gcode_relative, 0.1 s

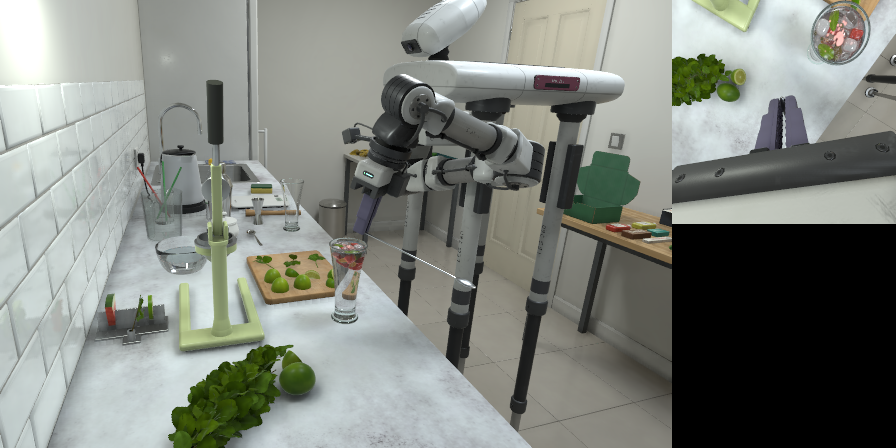R 520 404 1145, 19 -21 -96, -73 -68 0, 6. Base. Camera 803 1094 1376, -31 -90 -30, -95 31 4

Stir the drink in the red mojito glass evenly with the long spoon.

G91 G1 X14.8 Y-18.1 Z8.1 A-0.4 B-0.2 C-3.1 S0.4
